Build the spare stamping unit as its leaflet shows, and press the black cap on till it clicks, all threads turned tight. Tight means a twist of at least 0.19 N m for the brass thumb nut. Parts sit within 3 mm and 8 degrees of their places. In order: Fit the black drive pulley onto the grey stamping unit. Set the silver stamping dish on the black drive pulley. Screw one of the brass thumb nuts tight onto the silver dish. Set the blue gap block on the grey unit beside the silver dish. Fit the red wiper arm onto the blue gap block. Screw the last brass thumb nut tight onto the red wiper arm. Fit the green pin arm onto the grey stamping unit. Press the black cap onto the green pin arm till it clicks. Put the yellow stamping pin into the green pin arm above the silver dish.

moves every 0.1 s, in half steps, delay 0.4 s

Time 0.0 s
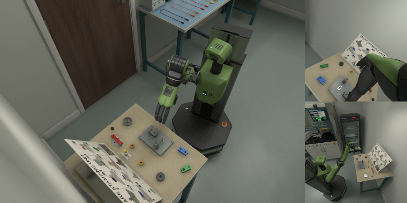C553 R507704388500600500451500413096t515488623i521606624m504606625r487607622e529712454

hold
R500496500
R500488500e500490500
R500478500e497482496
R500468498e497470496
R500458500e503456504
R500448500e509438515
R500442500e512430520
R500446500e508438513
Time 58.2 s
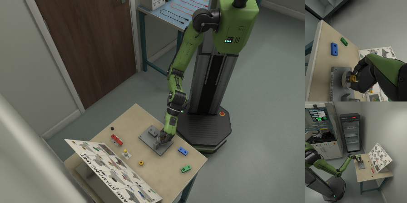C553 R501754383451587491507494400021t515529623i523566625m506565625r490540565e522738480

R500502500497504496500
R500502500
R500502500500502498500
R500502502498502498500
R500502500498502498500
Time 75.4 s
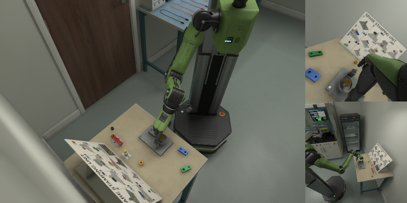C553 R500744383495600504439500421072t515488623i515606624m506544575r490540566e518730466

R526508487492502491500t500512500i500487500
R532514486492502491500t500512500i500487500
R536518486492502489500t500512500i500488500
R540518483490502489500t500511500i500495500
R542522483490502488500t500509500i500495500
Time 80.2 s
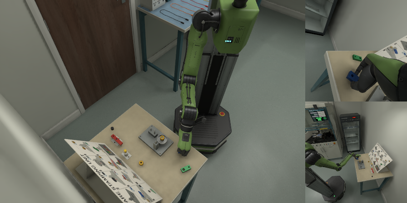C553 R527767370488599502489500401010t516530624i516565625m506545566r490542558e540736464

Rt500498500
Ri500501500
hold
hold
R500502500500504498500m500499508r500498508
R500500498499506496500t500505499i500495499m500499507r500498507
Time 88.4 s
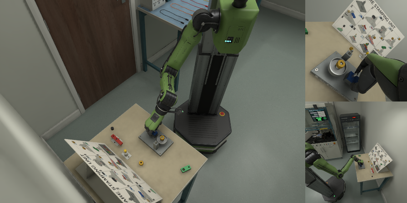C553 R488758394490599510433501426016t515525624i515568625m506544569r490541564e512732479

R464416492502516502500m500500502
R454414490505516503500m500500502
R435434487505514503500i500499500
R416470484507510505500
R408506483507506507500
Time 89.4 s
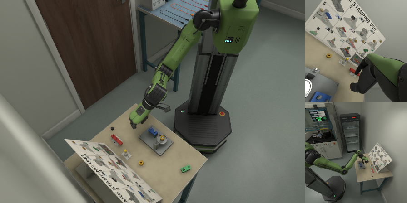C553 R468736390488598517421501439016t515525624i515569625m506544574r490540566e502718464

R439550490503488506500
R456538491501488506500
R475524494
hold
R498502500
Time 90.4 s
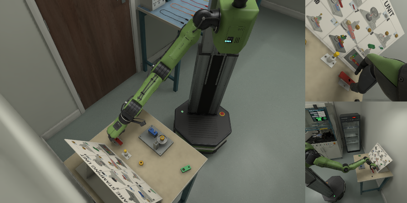C553 R439756385479596521429500430016t515525624i515569625m506544574r490540566e499711459

R502516498500498500500
R500534498500494500500t500503500i500496500
R500542498502494500500t500504500i500495500
R500534500500496500500t500504500i500495500
R502518498t500504500i500495500
R502506500t500503500i500495500
Rt500503500i500495500
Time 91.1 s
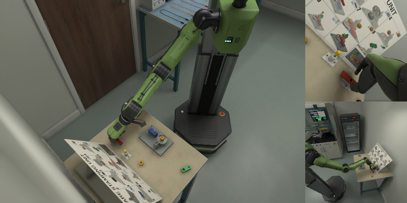C553 R439759385479596521430500429015t515526624i515568625m506544574r490540566e500711459

Rt500504500
Rt500506498i501493497m500500499
Rt501514495i502485494m500500497r500500497
Rt502521492i504479491
Ri503481493m500500497r500500497
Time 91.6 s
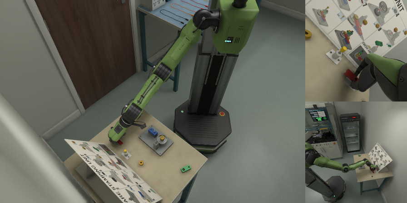C553 R439764385479596520431500427007t515530624i516561626m506544574r490540566e501712458

R500496500m500500497r500500497
R504480501500502500500m500500497
R513464506500506500500i504480492m500500497r500500497
R535456516500512498500
R559458527498514498500m500500497r500501497
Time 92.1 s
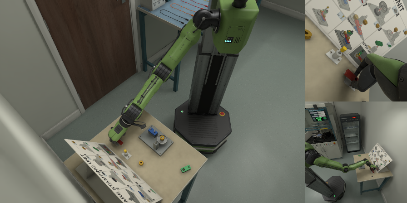C553 R439764385479596520431500427004t515532624i516559625m506544571r490540563e501712458

R572470532498512498500
R573484534497510496500t505519494m500500497r500501498
R557496527
R539504516m500501497r500501499
R521506507
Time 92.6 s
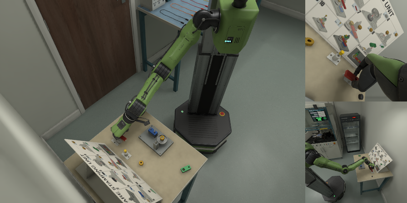C553 R444757387480596521427500431004t514533623i518560626m506544568r490540559e500716464

hold
R502500500r500501499
hold
B500500501
Rt505519493 B500500511
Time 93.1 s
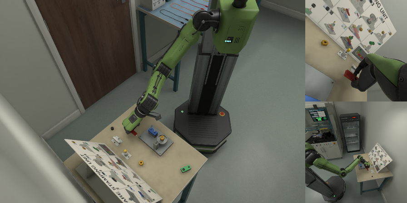C553 R459754394483596520424500435004t515533624i519560626m506545563r490542557e501722471

B500500526
R502500498 B500500539
R504500497 B500500537
B500500523
hold
R497500505
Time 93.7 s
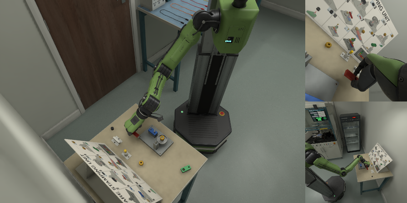C553 R461754392483596520425500434005t516533624i519560626m506545563r490543556e503722468

hold
hold
R502498498
hold
hold
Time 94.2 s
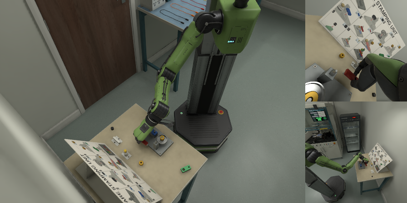C553 R472754380481596519431500428005t517533624i519560626m506545563r490543556e507722462

R512488508500502500500
R527474516500504500500t504519493
R545462527498504498500
R556458533498504498500
R561470538
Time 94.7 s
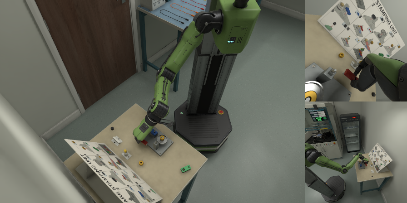C553 R472754381481596519431500428005t517533624i519560626m506545563r490543556e507722462

R561486536499498496500
R547504529500496498500
R531514517500494498500
R515514508
hold
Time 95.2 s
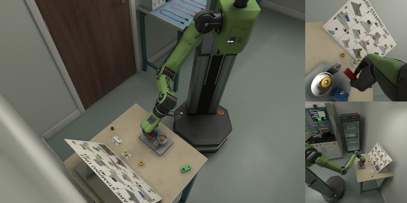C553 R483746387483597517429500430005t519533624i519560626m506545563r490543556e507724466

hold
hold
hold
hold
hold
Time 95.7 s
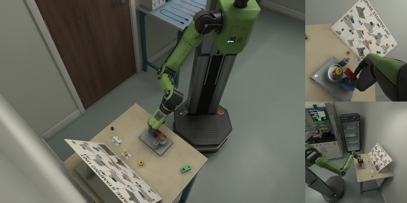C553 R490748392483597516431500428005t519533624i519560626m506545563r490543556e508727470

hold
R498504502498494502500
R497510505499490506500
R495516505499492504500
R498516502500496502500
R500512500500498500500
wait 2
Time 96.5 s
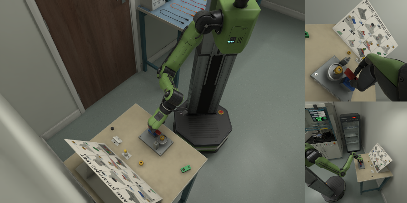C553 R490749392480597515434498425005t519533624i519560626m506545563r490543556e508728472

hold
hold
hold
Rt500519493
hold
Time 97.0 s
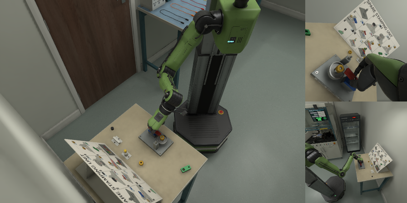C553 R490751392480597515435498424005t519533624i519560626m506545563r490543556e508728474

hold
R498504498502496502500
R498510498505492503500
R498510498
R498508498
R500506498500498500500
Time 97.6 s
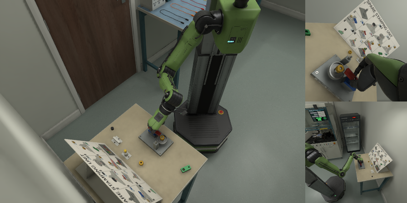C553 R490751392480597515435498424005t519532624i519560626m506545563r490543556e507728474

R502506500
R500506502
R501504504
R497506505
R494506503500502500500
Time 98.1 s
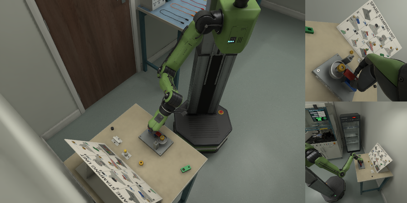C553 R490753392478596516439499421005t518532624i519559625m506545563r490543556e508729474

R496508501
R496510499502498500500
R498514500
R498518502500498500500
R498518502
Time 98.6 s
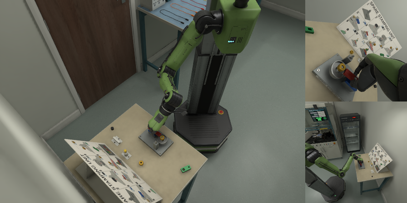C553 R490753392478596515438498421005t518532624i519559625m506545563r490543556e508729475

hold
R498512502502500500500
hold
Rt502515495i501485494
Rt501505499i500495499
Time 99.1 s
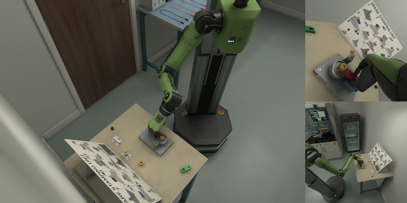C553 R490754392478596514439498420005t518532624i519559625m506545563r490543556e508729475

Rt500499500i500501500
Rt500498500i500502500
Rt499497500i500503500
Ri500502500
hold
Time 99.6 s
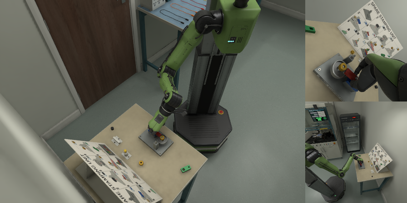C553 R490754392478596515440498420006t518531624i519559625m506545563r490543556e508729475

hold
Rt500501500
Ri500501500m500500501r500500501
hold
Ri500501500
hold
R500496498
R500478498500502500500
R497458494500504502500t499496500i499505500m500499502r500499502
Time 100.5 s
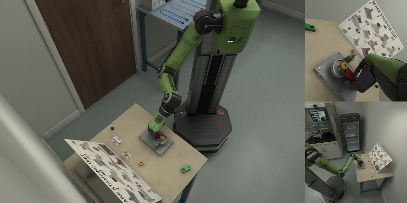C553 R490756392478596515440499420011t518528624i518563625m506545563r490543556e508729476

R492444477503498504500t498493500i498508500m500499505r500498505
R485440458507486507500i498507500m500500506r500499505
R481452446508476511500t498496500i498504500m500500506r500499506
R478472443508470511500m500500505r500499505
R478490441508468513500m500499504
R478500441506468513500m500499503
